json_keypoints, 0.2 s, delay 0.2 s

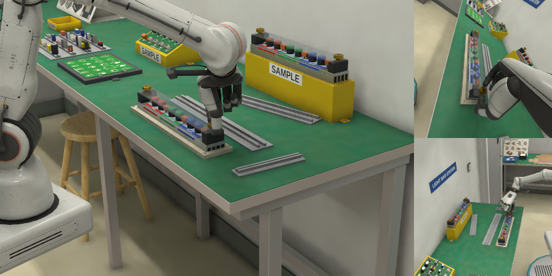R 487 -212 61, 8 0 -100, 63 78 6, 15, tips 25 41 154, 24 93 157, 9 62 105, -14 57 94, -30 55 85. Base. Camera -588 -1281 688, 64 66 -39, 71 -71 -3
{"arm": {"points": [477.0, -212.6, 180.8, 476.4, -225.6, 60.2, 498.1, -198.6, 62.2], "thumb": [24.7, 41.2, 154.3], "index": [24.2, 92.7, 157.0], "middle": [8.8, 61.9, 105.3], "ring": [-13.8, 57.5, 93.6], "little": [-29.9, 55.2, 84.6]}, "base": [0.0, 0.0, 0.000]}

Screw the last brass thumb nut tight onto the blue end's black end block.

{"arm": {"points": [481.8, -216.1, 179.3, 484.6, -227.5, 58.7, 489.8, -193.5, 60.5], "thumb": [24.4, 40.9, 154.4], "index": [23.9, 92.3, 156.9], "middle": [8.6, 61.5, 105.0], "ring": [-13.9, 57.5, 93.8], "little": [-29.8, 55.6, 84.2]}, "base": [0.1, 0.0, 0.000]}
